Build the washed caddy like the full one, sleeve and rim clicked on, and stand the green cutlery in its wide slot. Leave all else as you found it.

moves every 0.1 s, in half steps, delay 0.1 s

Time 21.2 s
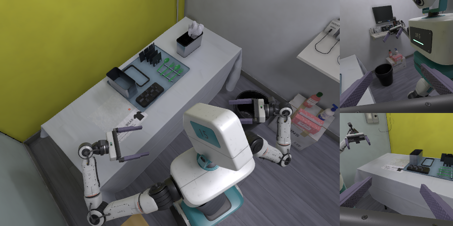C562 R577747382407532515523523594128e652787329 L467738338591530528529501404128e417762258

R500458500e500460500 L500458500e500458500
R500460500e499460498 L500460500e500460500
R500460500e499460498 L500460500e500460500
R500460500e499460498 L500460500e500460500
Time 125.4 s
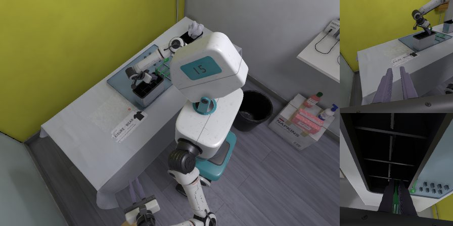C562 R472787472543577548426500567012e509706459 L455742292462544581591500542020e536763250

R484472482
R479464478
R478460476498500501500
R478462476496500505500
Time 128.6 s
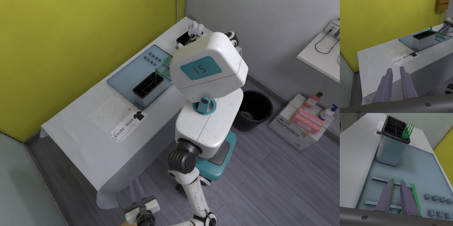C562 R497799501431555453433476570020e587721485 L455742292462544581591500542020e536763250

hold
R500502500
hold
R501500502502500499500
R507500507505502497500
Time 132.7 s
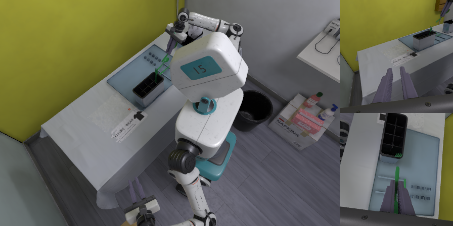C562 R494752493469594489427484566008e586706485 L455742292462544581591500542020e536763250

R472462447521502470500
R469472444521502473500
R467480443521502473500
R467492443522502472500
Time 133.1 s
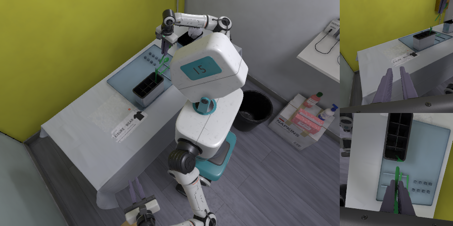C562 R487744481493599508425489565008e561693485 L455742292462544581591500542020e536763250

R467506443522502472500e393458465
R471526445521504473500e397458456
R475540452521504473500e403460447
R483554466522502472500e408474444
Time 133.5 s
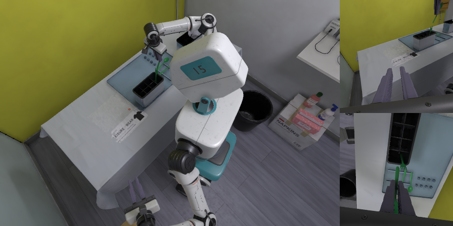C562 R481745470512597522425494566008e544686478 L455742292462544581591500542020e536762250

R490560480521502473500e418500452
R496554490515502479500
R501540497512502485500
R502522499
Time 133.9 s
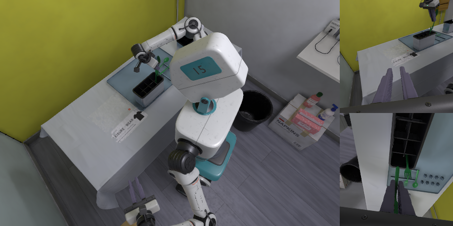C562 R478758465533587537426500567008e524685467 L455742292462544581591500542020e536763250

hold
hold
hold
R500518500500498500500
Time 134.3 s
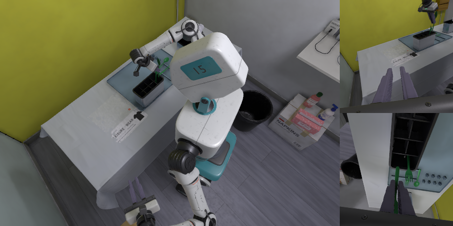C562 R478760465534586538426500567008e523686467 L456742292462544581591500542020e536763250

R502540499
R503560501
R500572500
R500576500
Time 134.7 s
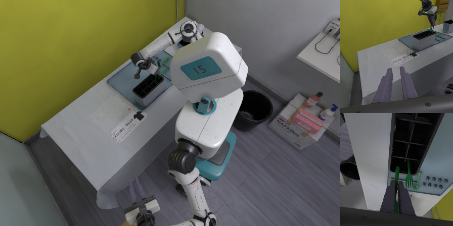C562 R479770465534586538425500566008e521692468 L455742292462544581591500542020e536763250

R500570500
R500554500500500500500
R500538500
R500530500
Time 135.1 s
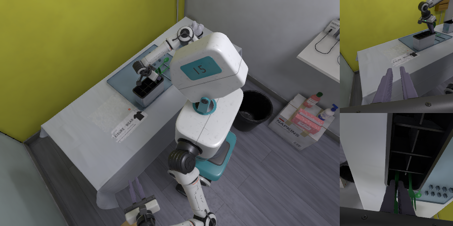C562 R479783465534586539425500567008e519698468 L455742292462544581591500542020e536763250

R500530500
R500530500
R500526500
R500516500
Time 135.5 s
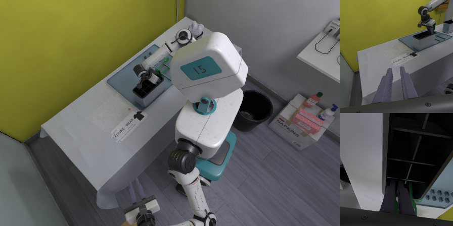C562 R479790465534586538425500567008e518702468 L455742292462544581591500542020e536763250

hold
hold
hold
R500500500500500500504
Re498492497
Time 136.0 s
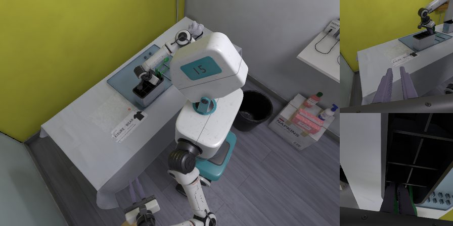C562 R479791465534586538425500567008e517702468 L455742292462544581591500542020e536763250

R497490495
R490474487
R484460482
R480454479
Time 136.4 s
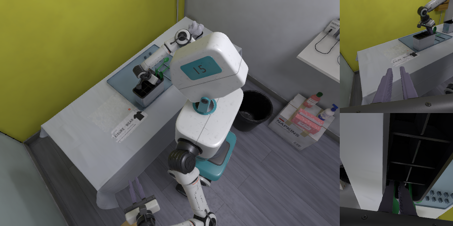C562 R477786462534586538425500566012e516699466 L455742292462544581591500542020e536763250

R480450479497500502500
R475442475491500508500
R478430483485500514508
R482414502478500518500
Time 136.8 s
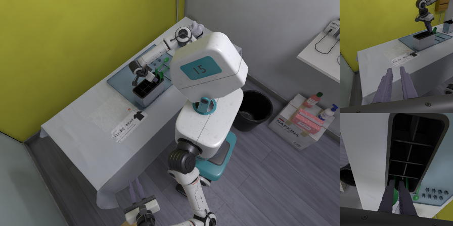C562 R472773458529590533425500566012e518693466 L455742292462544581591500542020e536763250

R496418531475500520500
R514442564474500523500
R528470586474500523500
R537490593473502521500
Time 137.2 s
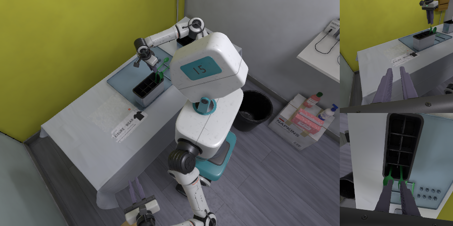C562 R474760470513598515425499566020e538690478 L456742292462544581591500542020e536763250

R538506592473502521500
R538520592474500523500e599534535
R538530592474500523500
R538536587476500522500
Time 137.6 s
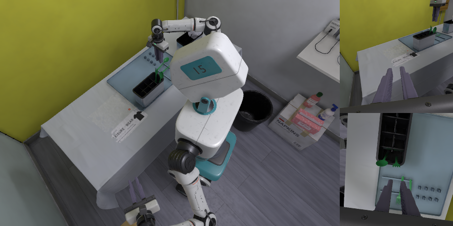C562 R482763490495600494426500567020e560697486 L456742292462544581591500542020e536763250

R538546583476500522500
R534556578474500523500
R530566571474500523500
R525578560476500522500
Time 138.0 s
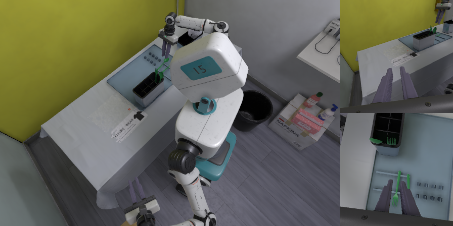C562 R490775507478594475426501567020e570707488 L456742292462544581591500542020e536763250

R519590542478500521500
R510598524481500519500
R503592512488500515500
R499574503
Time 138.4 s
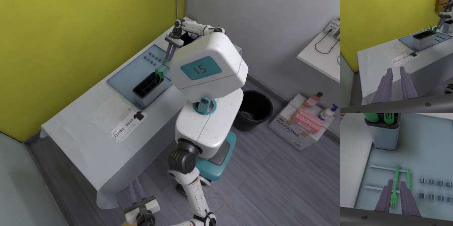C562 R493795513466586462426500567020e567718488 L455742292462544581591500542020e536763250

R500548500
R500520500
hold
R500500500
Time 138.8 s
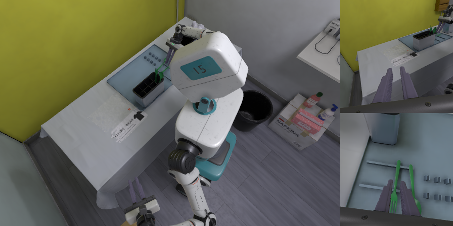C562 R493802513465586462426500567020e566721487 L455742292462544581591500542020e536763250

hold
R497510499
R493526497
R491538494500498500500
R494538494e476510499
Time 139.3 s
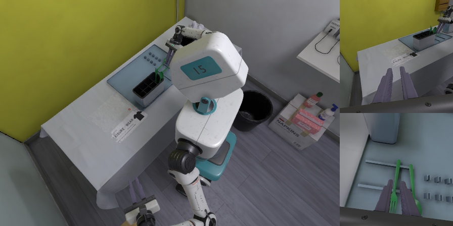C562 R492805513465586462426500567020e564723487 L455742292462544581591500542020e536763250

R495528496e483508499
R499512498500500500500
hold
hold
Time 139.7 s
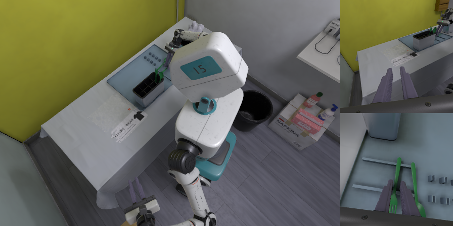C562 R491810512466586461425500566020e562725487 L455742292462544581591500542020e536762250

R498498501500500500496
hold
R500500500
hold
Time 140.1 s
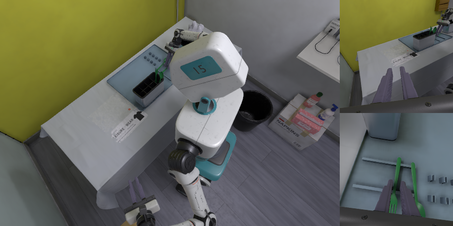C562 R491810512466586461425500566016e561725487 L455742292462544581591500542020e536762250

R500500500500500500496
hold
R500500500500500500497
hold
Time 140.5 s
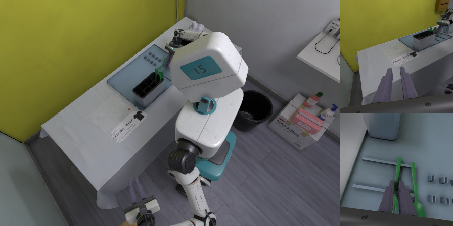C562 R491810512466586461425500566008e561725487 L455742292462544581591500542020e536762250

R500500500500500500497
hold
hold
hold
R500488500
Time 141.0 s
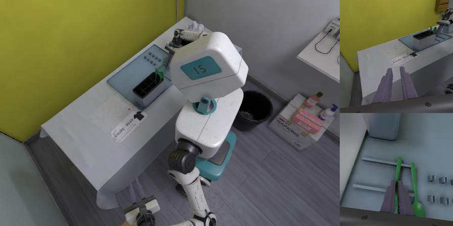C562 R491810512466586461425500566007e561725487 L455742292462544581591500542020e536762250

R500468500
R500440500
R499414498
R502398499502500499500
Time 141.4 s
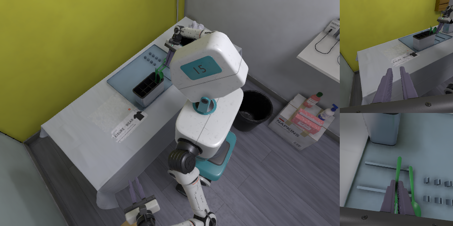C562 R491798512466586461425500566007e566719488 L455742292462544581591500542020e536762250

R503394501504500495500
R500398500511500488500
R497404495521500480500
R497410488527500476500e496448498
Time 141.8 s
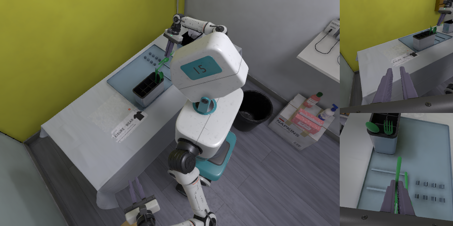C562 R491776512473591470425500567007e570709488 L455742292462544581591500542020e536762250

R493414481529500475500e487444494
R486418471528500473500
R481422462526500474500
R479428454526500474500
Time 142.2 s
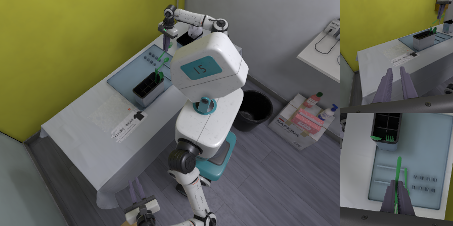C562 R489759507489599488425500567007e567700487 L456742292462544581591500542020e536762250

R474436448528500473500
R470444441529500475500
R467452436529500475500
R464462431528500473500e410454455
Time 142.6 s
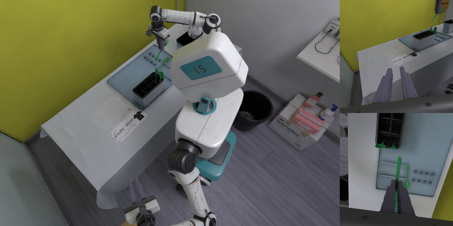C562 R482744493511599513426500567007e549687481 L455742292462544581591500542020e536762250

R461474426528500473500e406450441
R462494425527500476500e405456432
R464514428527500476500e404478430
R469536439529500475500
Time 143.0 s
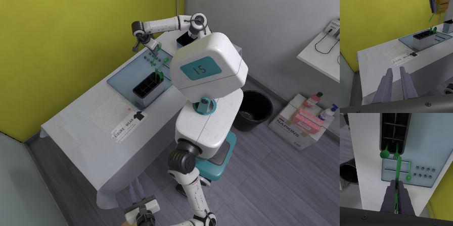C562 R474742477530589533426500567007e528679467 L456742292462544581591500542020e536763250

R476560454529500475500
R485568472524500478500
R494560487518500484500
R501538497513498490500
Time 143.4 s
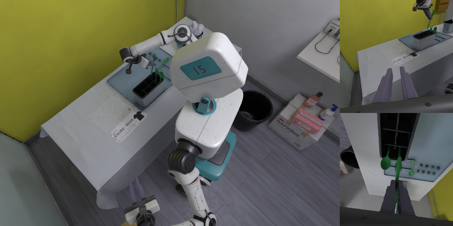C562 R470755470544575549426500567007e512687456 L455742292462544581591500542020e536763250

R502516499
hold
hold
R498520501
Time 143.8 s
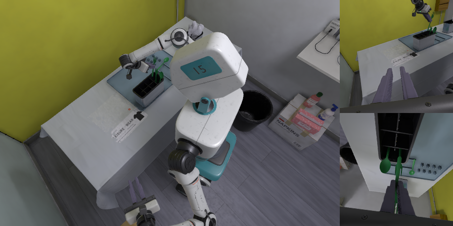C562 R471757470545573551425500566007e510688455 L456742292462544581591500542020e536763250

R499544503
R501562502
R500572500
R500572500
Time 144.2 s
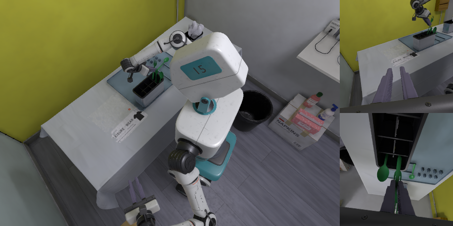C562 R471770470545573551425500566007e508694455 L455742292462544581591500542020e536763250

R500564500500500500500
R500550500
R500536500500500500500
R500530500
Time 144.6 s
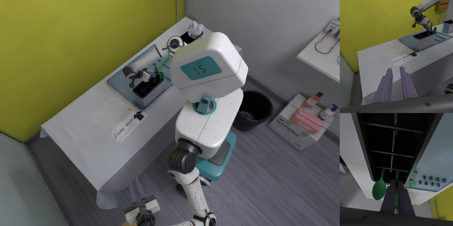C562 R471781470545573551425500567007e506701455 L455742292462544581591500542020e536763250

R500528500
R500528500
R500526500
R500516500
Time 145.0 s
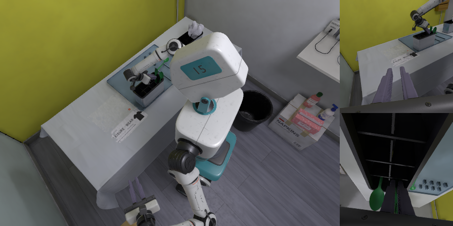C562 R471787470545573551425500567007e505705454 L455742292462544581591500542020e536763250

hold
hold
R500500500
R500500500500500500505
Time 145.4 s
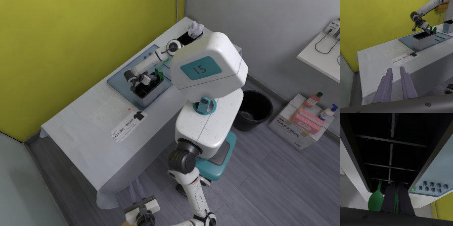C562 R471788470545573551425500567007e505705454 L455742292462544581591500542020e536763250

hold
hold
hold
R499498498
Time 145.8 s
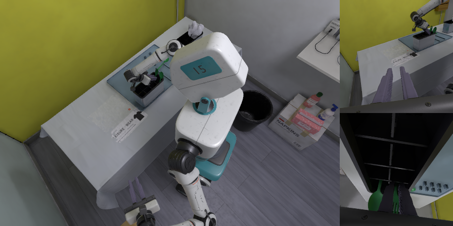C562 R471788470545573551425500567012e505705454 L455742292462544581591500542020e536763250

R491486489
R481472481
R478466476
R479464473
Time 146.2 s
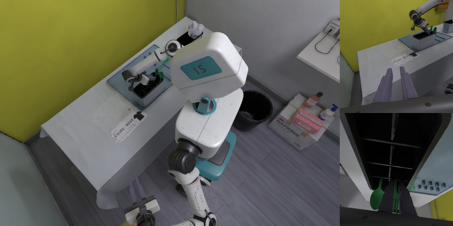C562 R468783467545573551425500567012e503704452 L455742292462544581591500542020e536763250

R476460473497500502500
R471454473493498507508
R468438480485496514500
R470426493480496517500
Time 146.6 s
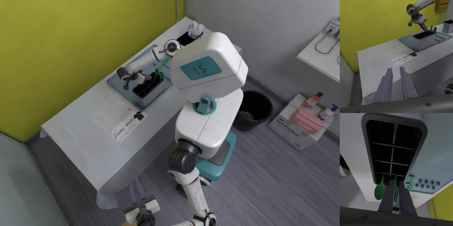C562 R461772461540579547424500565012e503698450 L455742292462544581591500542020e536763250

R486434530477496519500e548446546
R508454566477494519500
R524476587477494519500
R528494591475494520500
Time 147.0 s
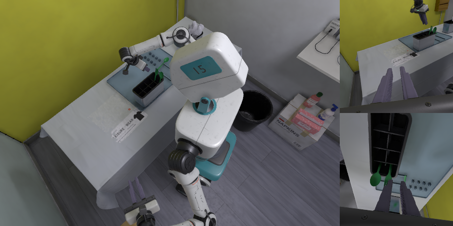C562 R462761473526591533422499562020e517689463 L456742292462544581591500542020e536762250

R530508590475494520500
R535516589477494519500
R535522586477494519500
R534528585477494519500
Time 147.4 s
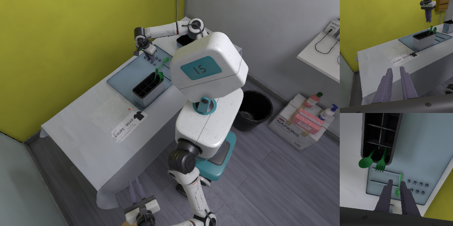C562 R469764492510598517419498559020e537692478 L456742292462544581591500542020e536762250

R533536583477496519500
R534542580477496519500
R531550575477494519500
R529558569479494520500
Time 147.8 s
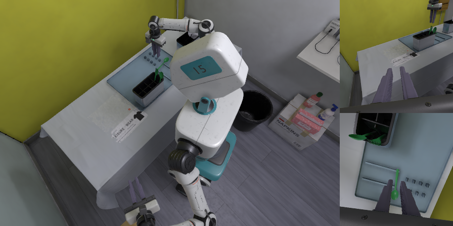C562 R476773510495600498417497556020e550701485 L456742292462544581591500542020e536762250

R525570560479494520500
R520580547477494519500
R511590529480494517500
R503594512487496513500
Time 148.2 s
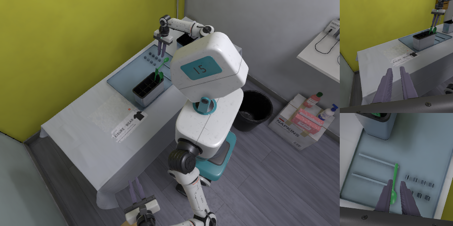C562 R481791520481596481416494553020e551714486 L456742292462544581591500542020e536762250

R500578504494498506500
R498556501499500503500
R498530501
hold
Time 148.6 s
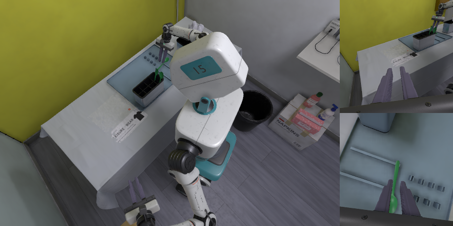C562 R481804521478595478415493553020e548721485 L455742292462544581591500542020e536762250

R500500500
hold
R500504500
R498520497502502499500
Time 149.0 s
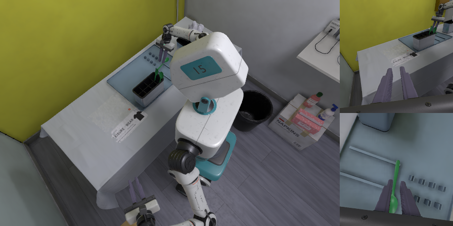C562 R481804521478595479416493553020e548721485 L455742292462544581591500542020e536762250

R496536490
R496540490502502499500
R496534493
R497520495
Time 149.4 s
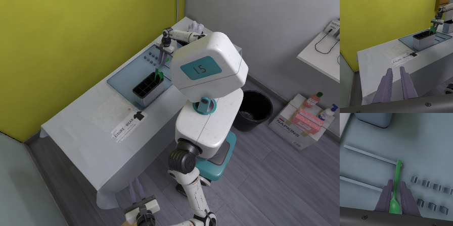C562 R480812519479596480416493554020e547724484 L455742292462544581591500542020e536762250

hold
hold
R501500502500500500496
hold
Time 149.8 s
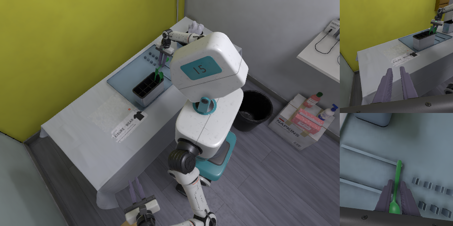C562 R480813519479596480416493554020e547725484 L455742292462544581591500542020e536762250

hold
hold
hold
R500500500500500500496
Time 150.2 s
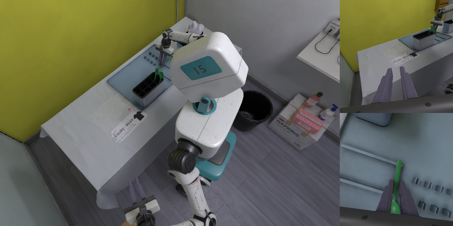C562 R480813519479596480416493554016e547725484 L455742292462544581591500542020e536762250

hold
R500500500500500500497
hold
R500500500500500500497
